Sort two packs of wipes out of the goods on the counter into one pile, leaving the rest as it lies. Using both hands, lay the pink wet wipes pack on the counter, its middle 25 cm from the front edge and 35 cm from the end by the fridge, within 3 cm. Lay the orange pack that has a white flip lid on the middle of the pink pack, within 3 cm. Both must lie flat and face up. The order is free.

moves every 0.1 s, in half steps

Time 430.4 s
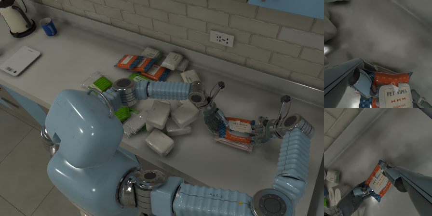C555 R545716375408516536528591530054t557640561i529704587m505717594r480706587l456676577e539664281 L539745387566528431499408462000t515423625i525408627m506407629r489409623l472407606e433697408

R506470497 L496498501504494513500t501504502i500489500m501489498r500486500l498485501
R510454493m500500496 L497498503506494514500t501511502i501482500m500485498l500485501
R508448491m500500499 L496498504506494514500t501510500i500483500m499486498r500488500l499485499
R487456499m500500502 L494496503506494514500t502505499m499487499r500488499l501491498
R465470508m500499504 L496496501506494514500t502501497i499497500m499489499r500490499
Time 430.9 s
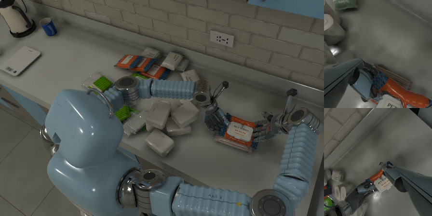C555 R546706374408516536528591530055t557640561i529704587m504720587r480706587l456676577e538661280 L537745388565541436514411457028t515434627i525388627m506391627r489390623l471387607e438692405

R452488512m500499503 L496496501504492513500t503497497m499492500
R452504512 L497494503506492511500i500501500r500501500l501499500
R462516510m499496509 L497494500506494514500m500502501r500503500
R473520507 L499494499504494513500m501505501r500504500
R482516505m498492516 Lt501501501r500502500
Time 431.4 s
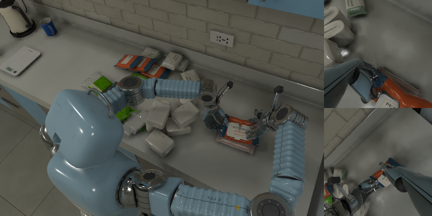C555 R539706376409520537532590530058t557640561i529704587m508726575r480706587l456676577e537660278 L536745390563552443528416454025t517428623i525388627m506386627r489387622l473385606e442688401

Rm496490521 L503496497501500501500t501502501
R484504502m495489522 Lt500506501m500501500
Rm494490518r501500500 Lt501504500
Rm494489517 Lt501502501
Rm495490515 L503494497t501503501r500501500
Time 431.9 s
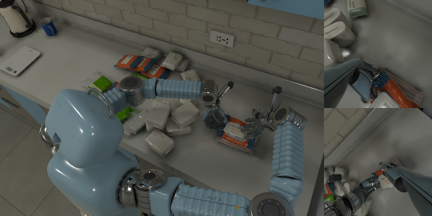C555 R537706377408517536529590532054t557640561i529704587m506717593r485698599l455676577e537660278 L535746390563553443529416453022t518426622i525388627m506388627r489387622l473385606e443687401

Rr495507490
Rm492495506r496504493 L519480477t501516506
Rm491498503r499501498 L522488469t500517507i500502500m500501500
R501504484494500506500m492501498r500501499 L511496486500500500500t503507502
R496504501m501509487 L500498497t500504503
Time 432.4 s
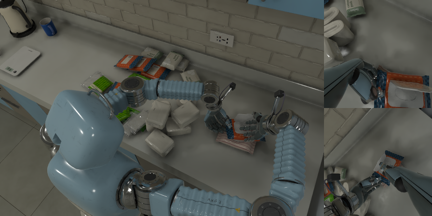C555 R538707374409516537528591531050t557640561i530705587m502709605r480707587l456676577e536660276 L537745387562553442528416453025t519430623i525389627m506388627r489388622l473385606e444687399

R492500514m503509487 L493498510t498502504
R493500513r500499501 L492498511t498502503
R497500506 L494500506t498502500
L499500501t500498498
L500498497t500499499
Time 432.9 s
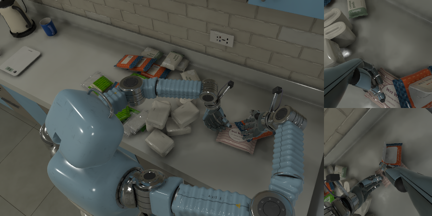C555 R537707377408515535527592530054t557640561i529704587m504718592r480706588l456676577e538661279 L536745390563553443528416454029t516434627i525389627m506388627r489388622l473385606e443687401

L501498496
L501500496
hold
hold
R499496499 Lt500501500i500499500m500499500r500499500l500499500
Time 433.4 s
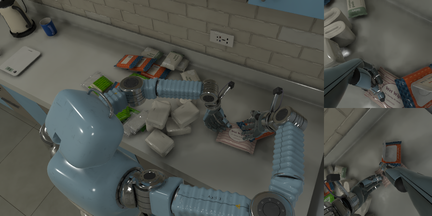C555 R537707376408515536527592530054t557640561i529704587m504718592r480706588l456676577e537661278 L536745389563553443528416453029t516434626i525389627m506388627r489388622l473385606e443687400

R500484500 L494502503t500513501i500487500m500487500r500487500l500487500
R501468504501498499500 L493504504500498500500t500521501i500475500m500477500r500484501l500475500
R510454515501492496500 L492502503t500530501i500468500m500468500r500474502l500468500
R519448527503486491500e511498541 L492496500500498500500t500524501m500479499r500480500l499475498
R526468539505478486500 L493494502500498500500t500515499i500485499m500487499r500484498l500490499
